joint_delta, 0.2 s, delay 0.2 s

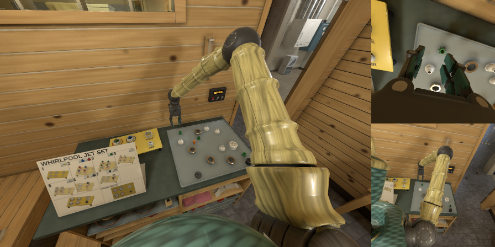R joints 123 19 22 86 -40 -46 32, 847 -234 140, 0 1 -100, -10 -100 -1, 48. Torso joints 715. Base. Head -22 40. Camera 129 -32 753, 71 -28 -64, -37 -93 0

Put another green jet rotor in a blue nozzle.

R467519487492481526487500 T501 B500500500 E501500
